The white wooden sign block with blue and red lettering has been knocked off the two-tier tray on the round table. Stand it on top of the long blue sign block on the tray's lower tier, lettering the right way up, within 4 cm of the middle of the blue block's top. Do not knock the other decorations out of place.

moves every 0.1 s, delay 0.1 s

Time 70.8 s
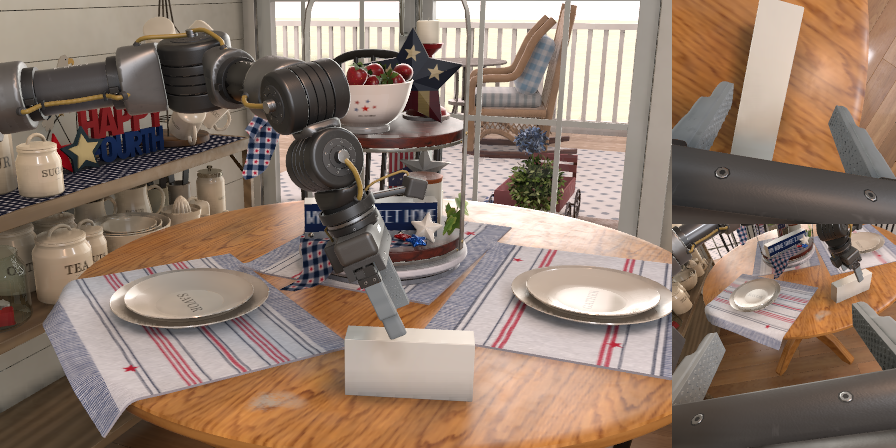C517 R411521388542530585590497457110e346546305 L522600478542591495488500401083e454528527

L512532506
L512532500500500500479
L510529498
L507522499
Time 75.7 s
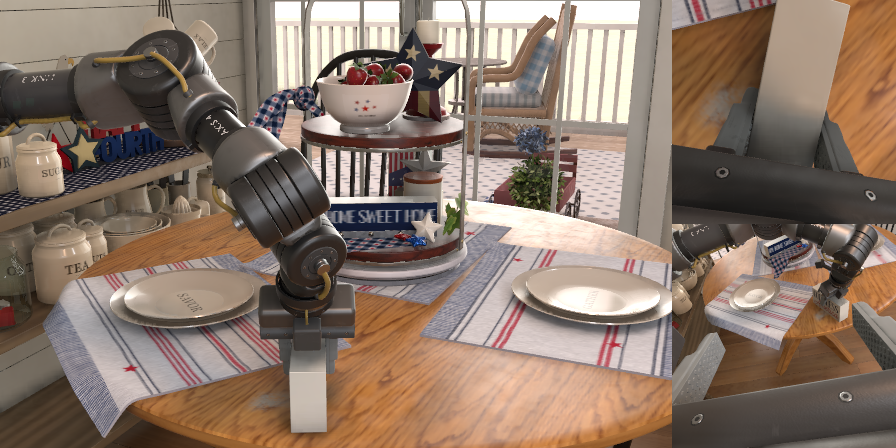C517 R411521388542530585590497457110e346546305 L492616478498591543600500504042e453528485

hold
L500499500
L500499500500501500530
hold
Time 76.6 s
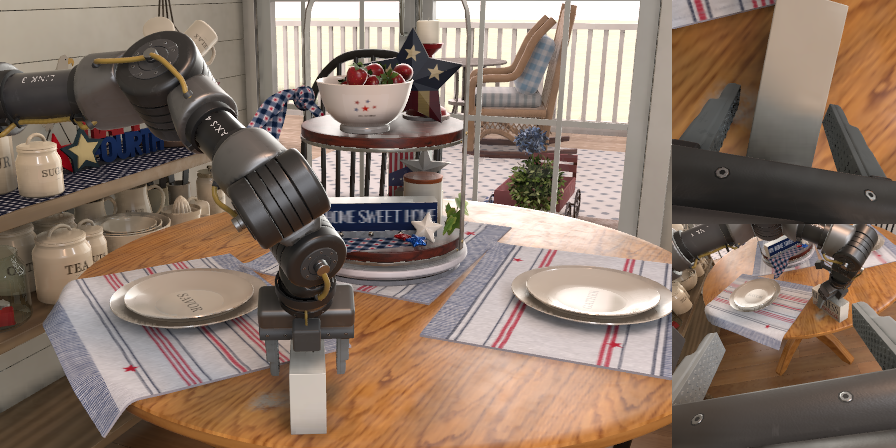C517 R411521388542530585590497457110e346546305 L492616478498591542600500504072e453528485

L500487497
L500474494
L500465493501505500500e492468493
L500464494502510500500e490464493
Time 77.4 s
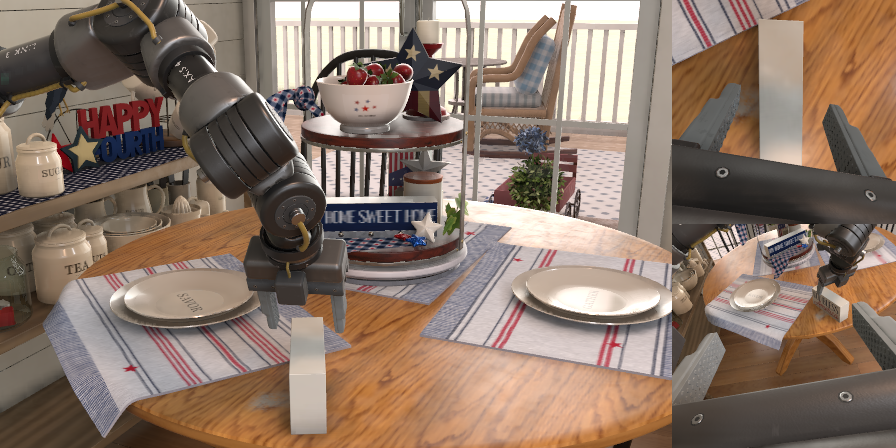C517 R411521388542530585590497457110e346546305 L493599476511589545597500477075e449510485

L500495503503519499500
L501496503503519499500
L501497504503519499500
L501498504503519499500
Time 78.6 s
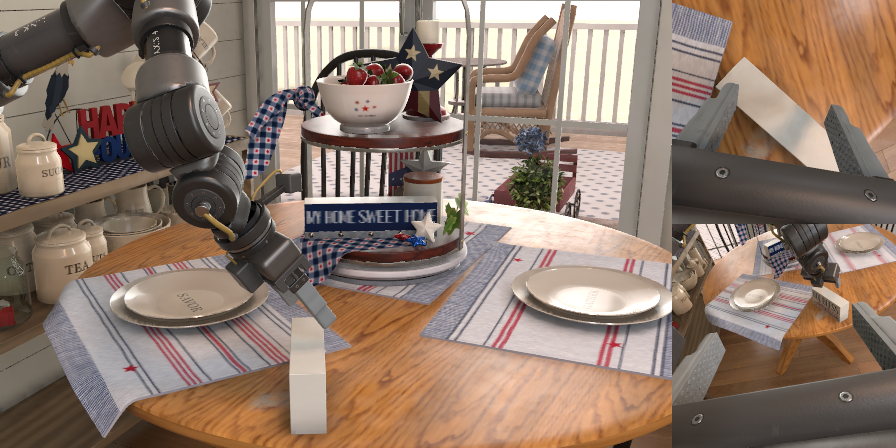C517 R411521388542530585590497457110e346546305 L493597480551581528548500412078e449501504

L501500503501519497500e503507530
L501500503501519496500e503510534
L500500502501519496500
L500499502501519496500e501513537
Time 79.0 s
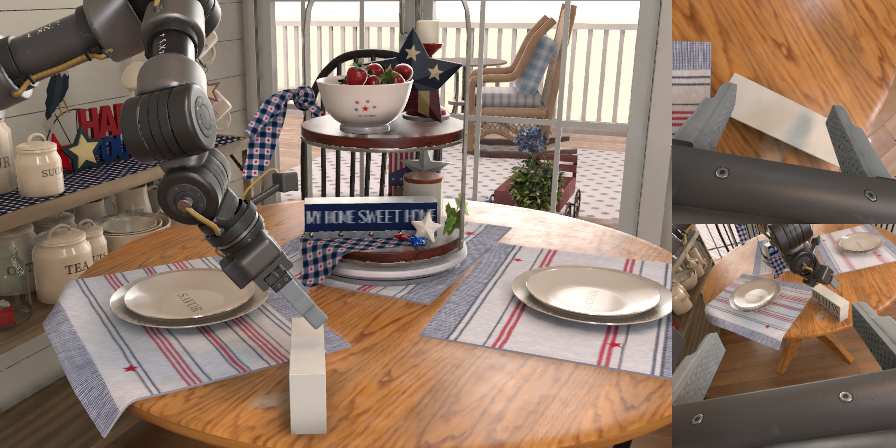C517 R411521388542530585590497457110e346546305 L494597481561578514523500403078e450504517

L500499501500519496500e500519544
L499500502500519496500e498522547
L500500502500519495500e495525550
L500499501499519495500
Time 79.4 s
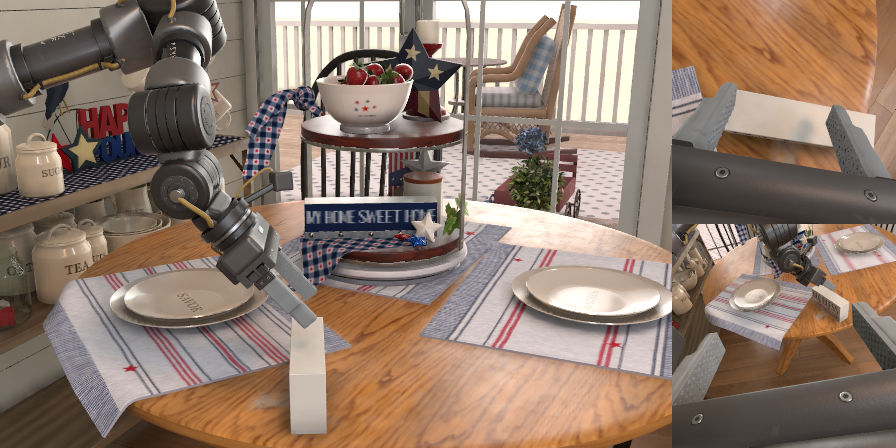C517 R411521388542530585590497457110e346546305 L494597481567574497495500400078e449512536

L499500501499519495500
L499500501499519495500
L499500501498519494500
L499499500497519494503
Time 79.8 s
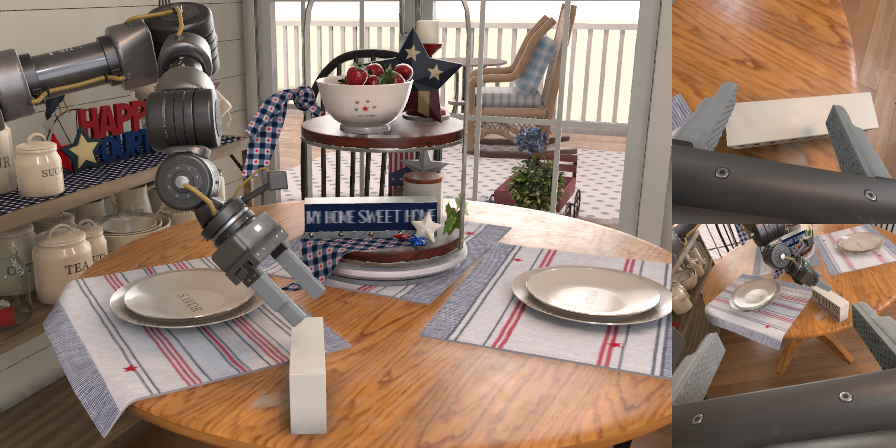C517 R411521388542530585590497457110e346546305 L493596482569569478469500405078e443522555

L499499501496519494500
L500498500496519494500
L500498501495519494500
L499499501495519494500
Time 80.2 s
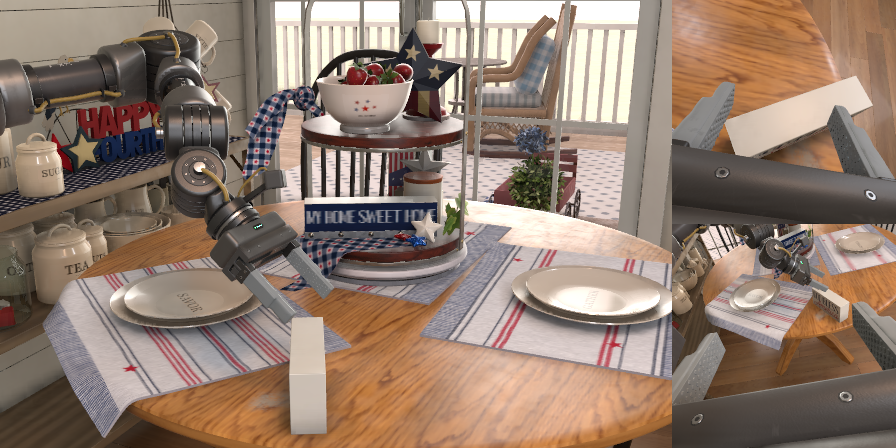C517 R411521388542530585590497457110e346546305 L493596482566561457445500416081e433531571

L499500502494519494500
L499500502494519494500
L499500503494519494500
L499500504493519495500
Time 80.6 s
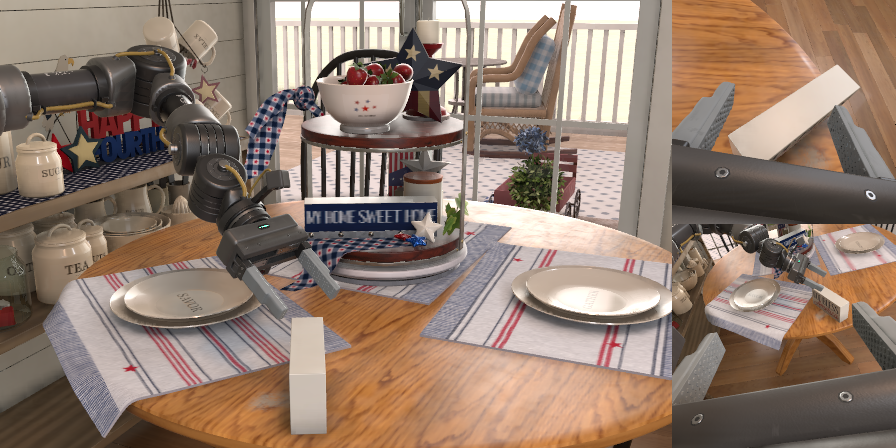C517 R411521388542530585590497457110e346546305 L493596483557552436425500434081e425537579

L499501505493519496500
L499502506493518496503
L498502506493518496500
L498502507493518497500
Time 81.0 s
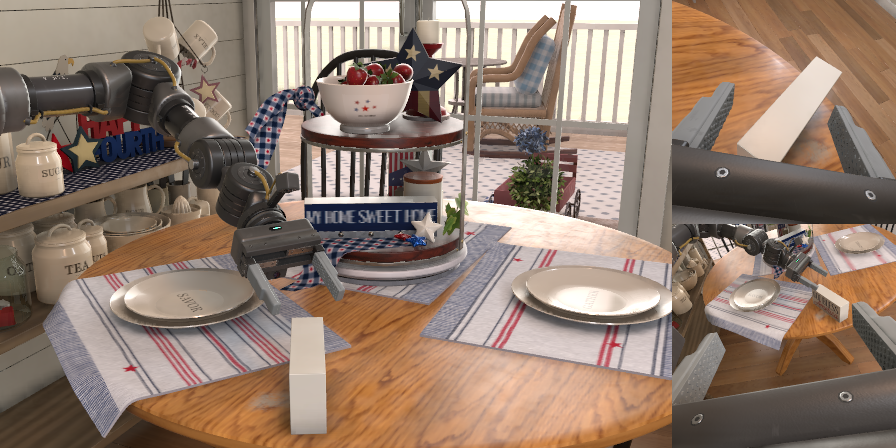C517 R411521388542530585590497457110e346546305 L493596485543543420412500453084e422539581

L499502508493519497500
L499503508493519498500
L499502507493518498500
L498502508493517499500
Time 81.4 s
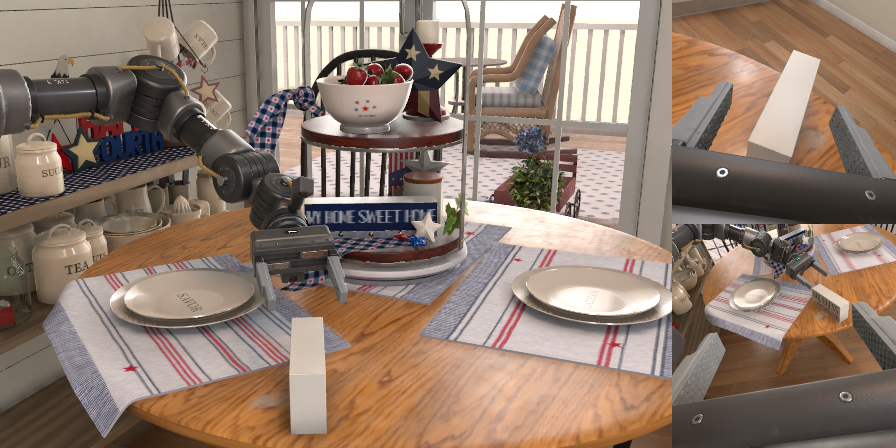C517 R411521388542530585590497456110e346546305 L492597489518532407402500481084e426542578

L498501507494513499500
L498501505496509500500
L499500502498505500500
hold
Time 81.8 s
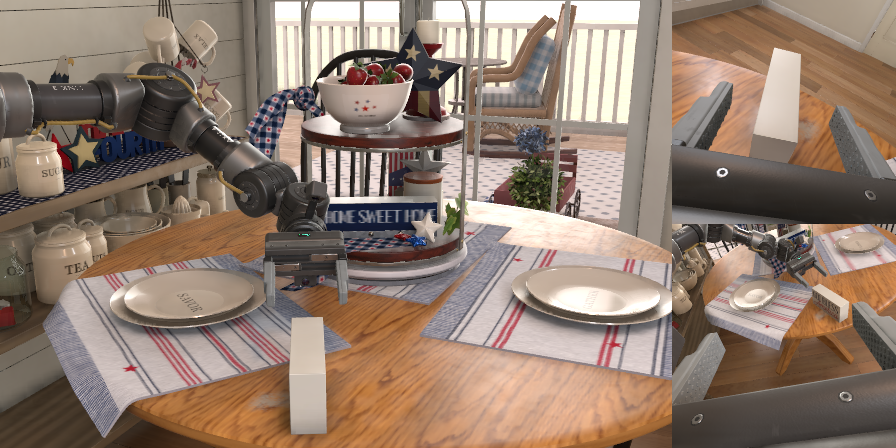C517 R411521388542531585590497456110e346546305 L492598491505527404400500495084e429544575

hold
L500500500
L500502499499500500500
L500509496498500500500
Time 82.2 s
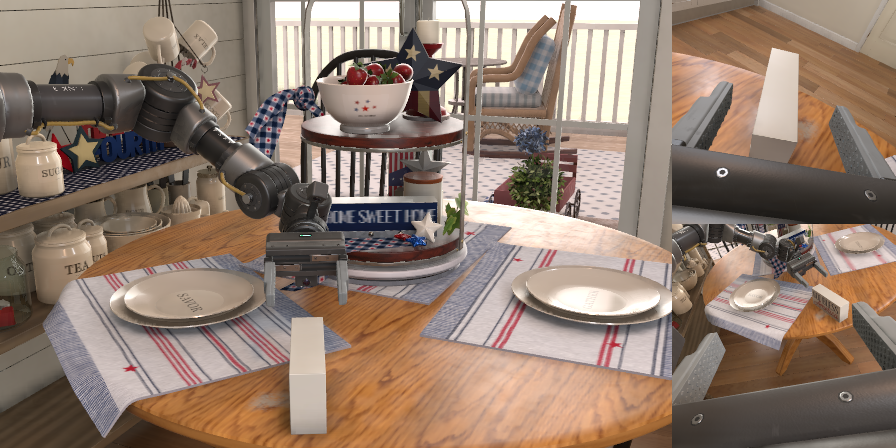C517 R411521388542530585590497457110e346546305 L492598491504526403400500495084e430545574

L500518492497500500490
L501527488496500500500
L501531485495500500478
L500528487495500500500
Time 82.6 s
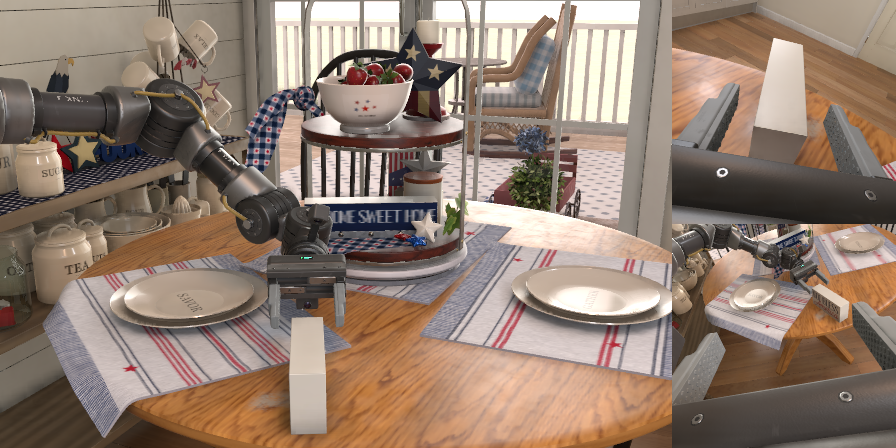C517 R411521388542530585590497456110e346546305 L492606488504522402400500496067e432550571

L500520491496499500500
L499511495
hold
hold
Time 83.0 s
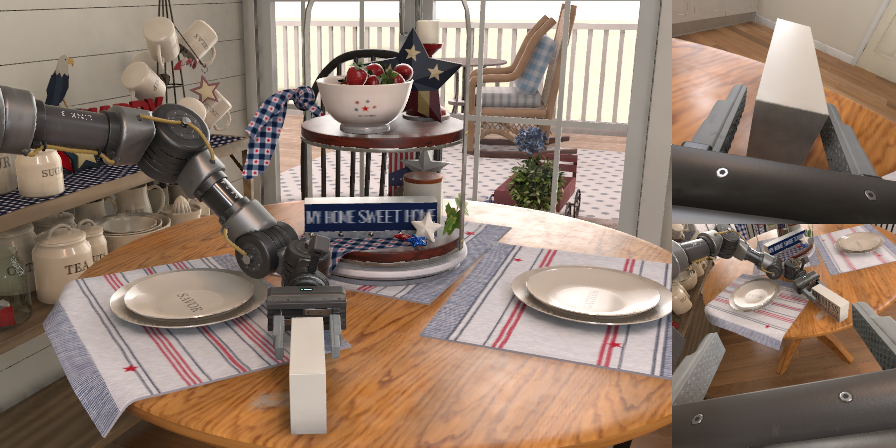C517 R411521388542530585590497457110e346546305 L492614484505517402400500495062e434560566

L500500500500500500460
L500500500500500500460
L500500500500500500460
L500499500
L500499500500500500460
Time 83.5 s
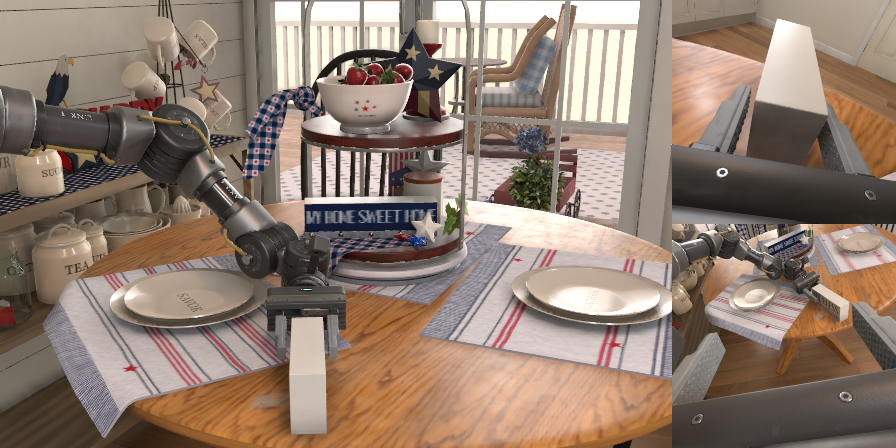C517 R411521388542530585590497457110e346546305 L492614484505517402400500495048e434560566

L500499500500500500490
L500499500500500500490
L500499500500500500490
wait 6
L500499500
hold
hold
L500486500
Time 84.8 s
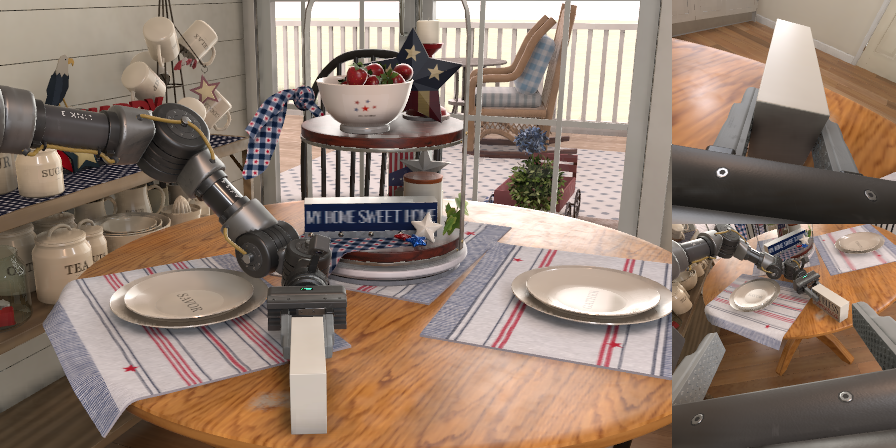C517 R411521388542530585590497457110e346546305 L492613484505518402400499495042e434559566

L500474503499499500500
L501466517499493499500
L501467531499487500500
L502471541499483500500
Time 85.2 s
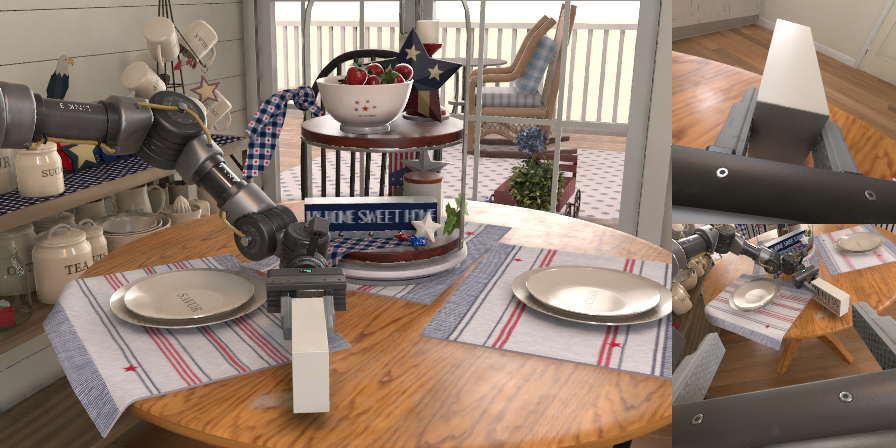C517 R411521387542530585590497457110e346546305 L492603488511517402401500488042e428551575

L502477543499482500500
L503482544500481500500
L503483543500482500500
L502485543499482500500
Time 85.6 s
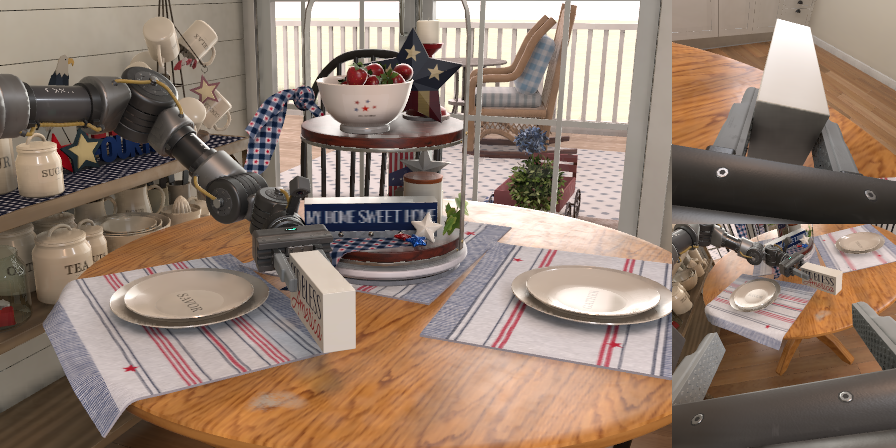C517 R411521388542530585590497457110e346546305 L494595506537518409407500462042e413544588

L502486543499482500500
L503486542499482500500
L503486541499482499500e467493516
L503488540500481499500
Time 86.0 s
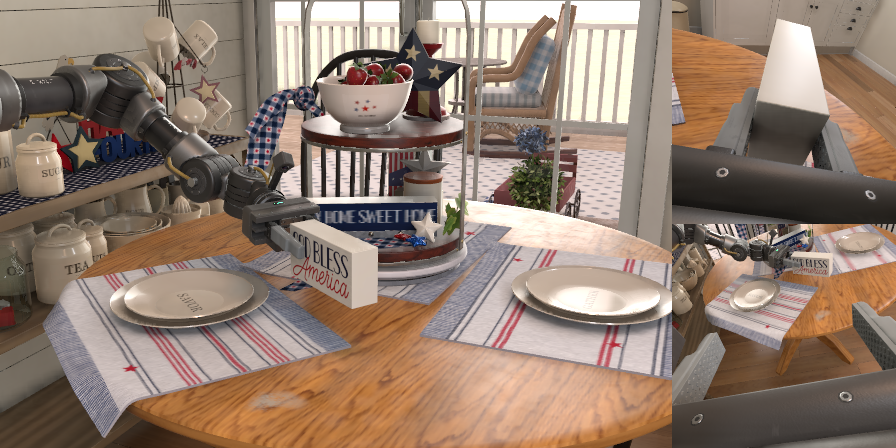C517 R411521388542530585590497457110e346546305 L495589524559517421420499440042e400541595

L503488540500481500500
L503490539499481500500
L503490538499481499500
L503491537500481500500
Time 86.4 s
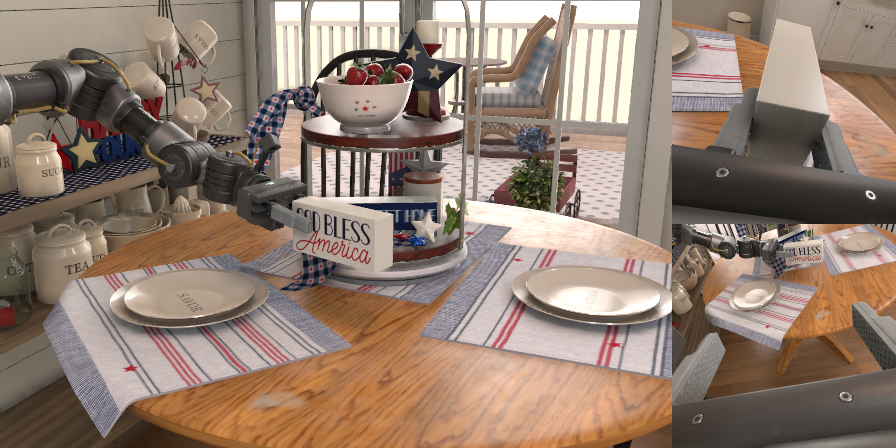C517 R411521388542530585590497457110e346546305 L496584541579517441440499420042e389539599

L502492535500482500500
L502492534500482500500e483499505
L502492532500482499500e486502503
L502492530500481499500
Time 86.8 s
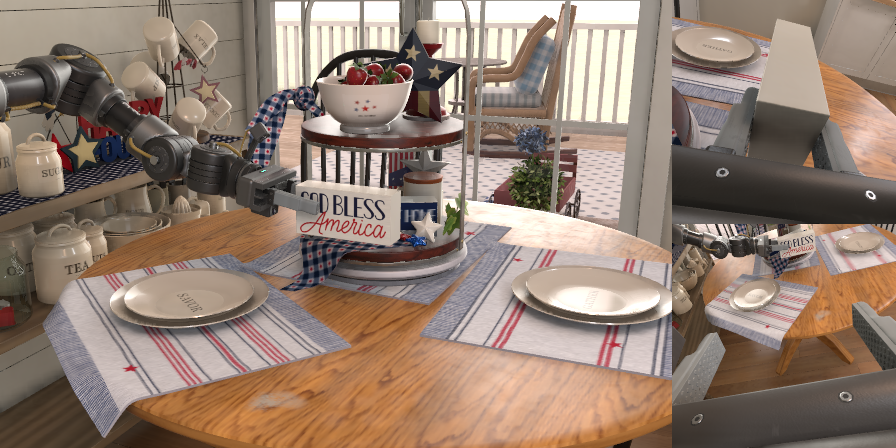C517 R411521388542530585590497457110e346546305 L497581556592518464464499407042e382538601

L502493528499481500500
L501492526499482500500
L500493524500483499500
L500495519500486499500
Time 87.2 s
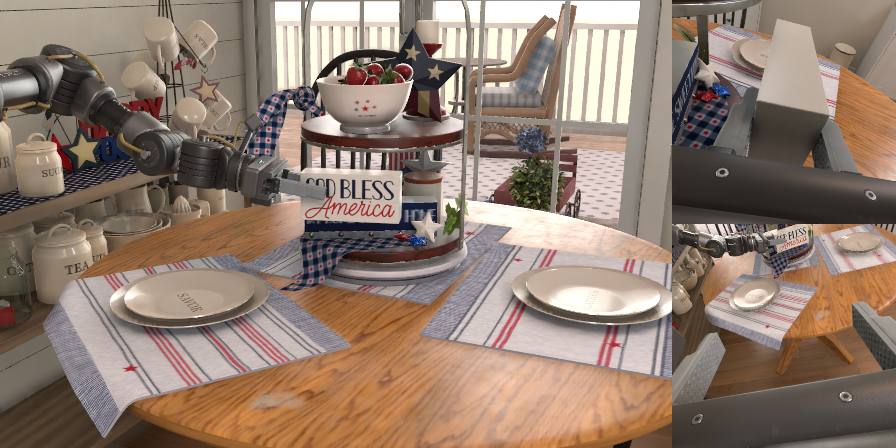C517 R411521388542530585590497457110e346546305 L498579567598518490490499401042e380538602

L500496514500490500500
L500497507
hold
L500499500500500499500
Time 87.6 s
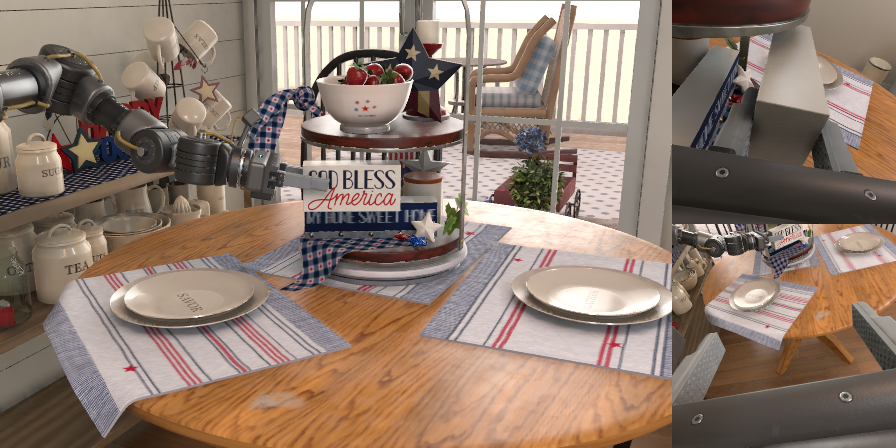C517 R411521388542530585590497457110e346546305 L498578572598518502502499400042e380538602

hold
hold
L502498510501500499500
L505498521
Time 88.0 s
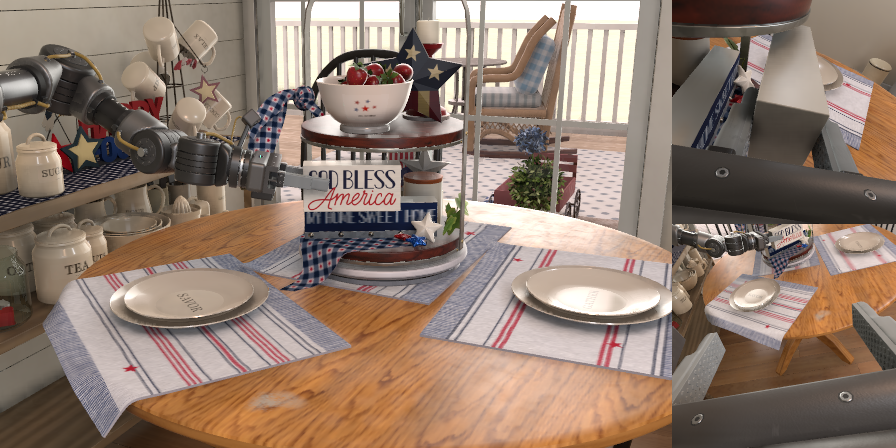C517 R411521388542531585590497457110e346546305 L498578573598518502502499400042e380537602

L507498531e495501500
L507499535501499500500e495501501
L507498537e496501501
L507498534
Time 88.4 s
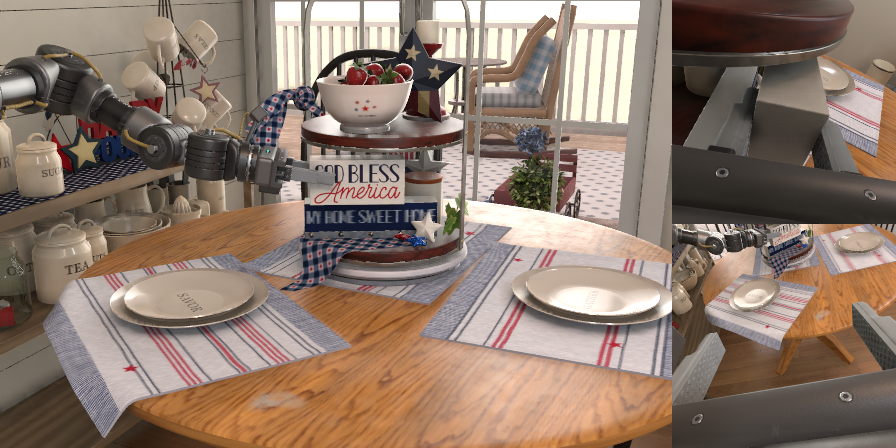C517 R411521388542531585590497457110e346546305 L501578586598518502502500400042e378537602

L506499527
L504502519
L502505510
L501506504
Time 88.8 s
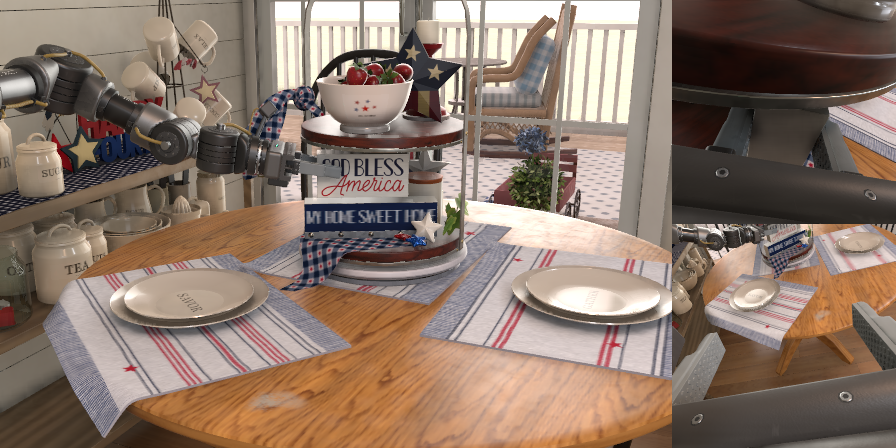C517 R411521388542531585590497457110e346546305 L503578596598518502502500400042e379538602

L500504501
L499502500
L499500499
hold
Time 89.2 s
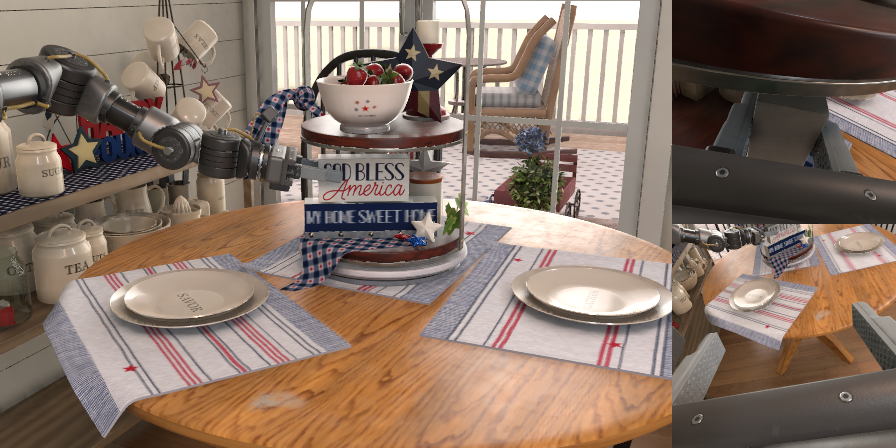C517 R411521388542531585590497457110e346546305 L503580597598518503503500400042e380538602

hold
L500499500
L500499500500500500540
L500499500500500500540
L499499500500500499540
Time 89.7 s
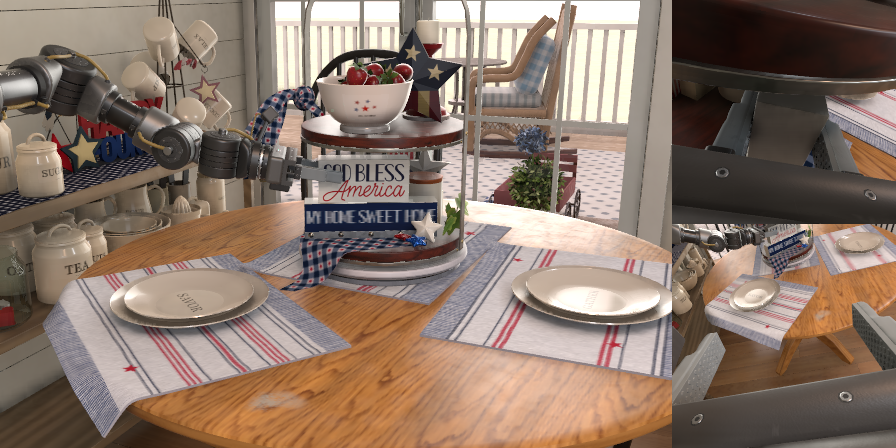C517 R411521388542530585590497457110e346546305 L503580596598518503503500400057e380538602

L499501500500500500540
L500500500500500500529
hold
hold
